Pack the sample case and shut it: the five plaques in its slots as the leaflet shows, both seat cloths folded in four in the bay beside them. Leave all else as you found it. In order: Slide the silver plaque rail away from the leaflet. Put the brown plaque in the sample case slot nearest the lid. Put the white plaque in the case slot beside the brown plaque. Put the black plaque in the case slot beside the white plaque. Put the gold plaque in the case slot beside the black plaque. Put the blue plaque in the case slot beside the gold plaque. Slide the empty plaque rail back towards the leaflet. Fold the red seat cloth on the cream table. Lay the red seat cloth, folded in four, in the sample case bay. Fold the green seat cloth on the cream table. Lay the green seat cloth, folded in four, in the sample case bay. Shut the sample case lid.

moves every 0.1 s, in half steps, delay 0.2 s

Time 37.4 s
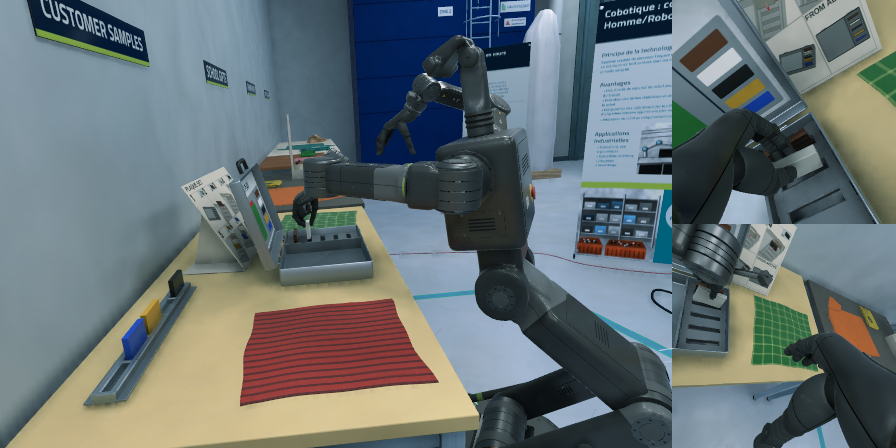C515 R551536606500600500412500547096t515488623i521606624m504606625r487607622l472604602e639510631 L474587587500600509600499507007t514463625i523440625m506440625r490457556l478458551e493537505

L500506500508500500500
L502506493517500501500
L502508485524500503500
L502510482525500501500
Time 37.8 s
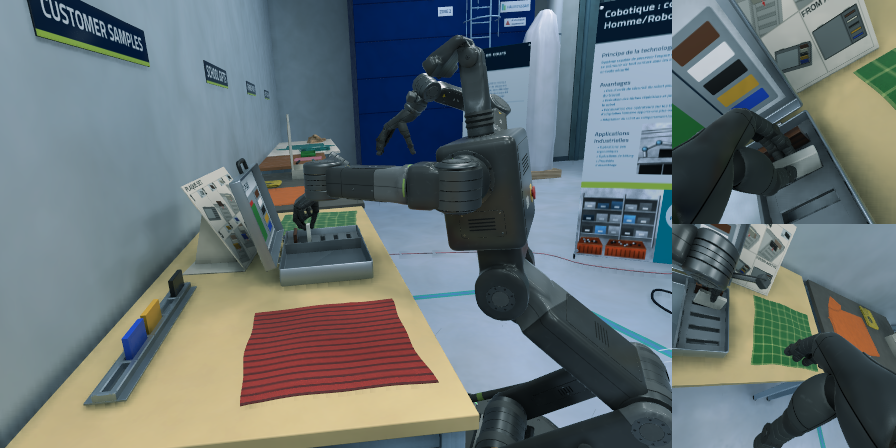C515 R551536606500600500412500547096t515488623i521606624m504606625r487607622l472604602e639510631 L474590588500599512600499507007t514463625i523440625m506440625r490457556l478458551e493539505

L502516485517500501500e483512467
L501520489t501489496i500505498m500506497
L500516494t500496499i500502499m500502499
Lt500501500i500499500m500499500
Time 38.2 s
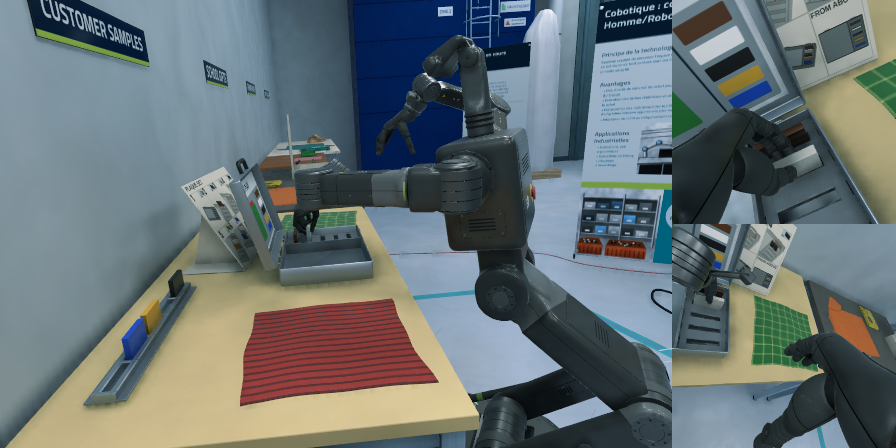C515 R551536606500600500412500547096t515488623i521606624m504606625r487607622l472604602e639510631 L474592586499597525600499507007t514463625i523440625m506440625r490457556l478458551e489543497

L500500497t500501500i499498500
Lt500501500i500498500m500498500
Lt500502500i500497500m500497500
Lt500506499i500495500m500494500r500501501l500501501
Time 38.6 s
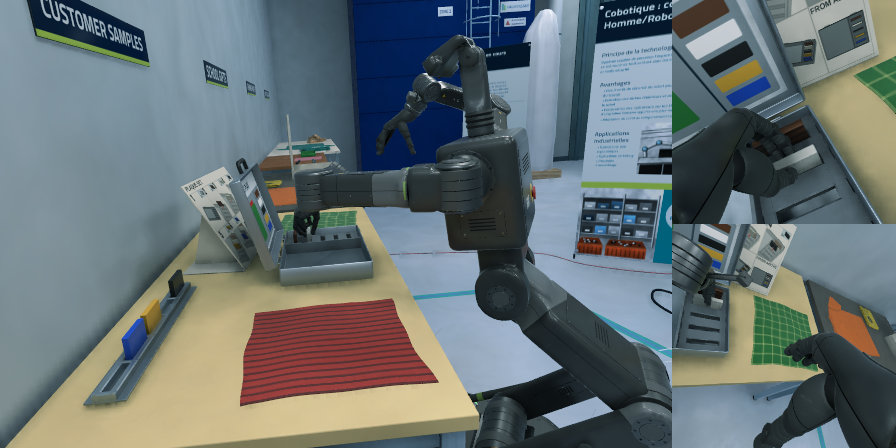C515 R551536606500600500412500547096t515488623i521606624m504606625r487607622l472604602e640510631 L475594586499597525600499507011t514465625i523439625m506439625r490457556l478458551e489543496

Lt500506499i500497500m500494500r500500503l500500503
Li501500500m500495500r500501504l500501504
Lt501501500r500503504
L500484497i500501500m500496501r500502505l501503504
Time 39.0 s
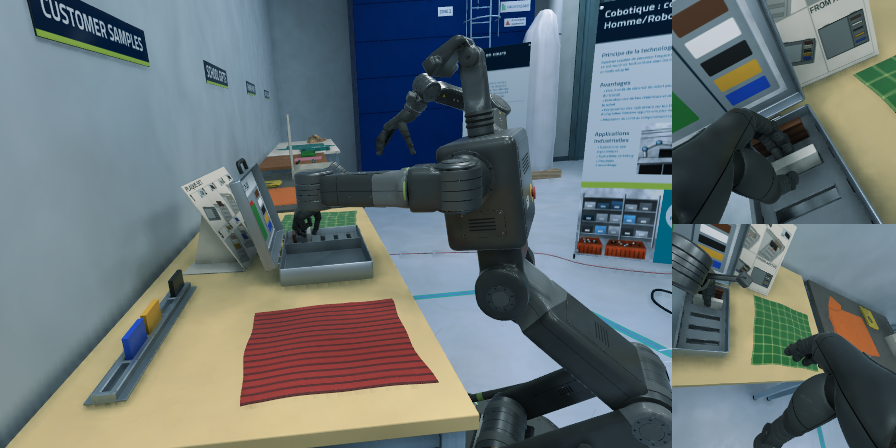C515 R551536606500600500412500547096t515488623i521606624m504606625r487607622l472604602e639510631 L475594586499597525600499507020t514470624i523435625m506436625r490458558l478459553e489543497

L497466497t501501500i500499500m500494501r500500504l501502503
L497446494t500504500i500496500m500491500r500499503l501501503
L501434489t500504500m500497500r500500502
L500428470m500502500
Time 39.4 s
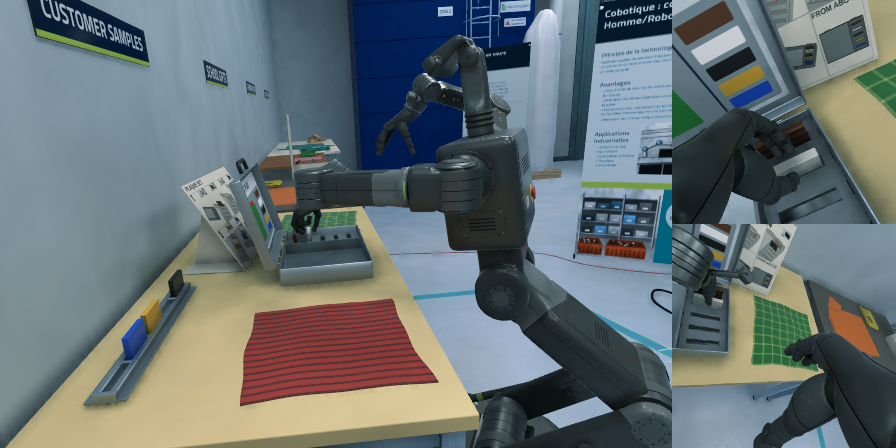C515 R551536606500600500412500547096t515488623i521606624m504606625r487607622l472604602e639510631 L474591586499597525600499507023t515471624i524435625m506430625r490459564l479461558e489542496

L497432440m500504500r500501501l500500501e480462448
L493436415m500503500r500500501e474462424
L492438402e475466412
L494438398e479472408
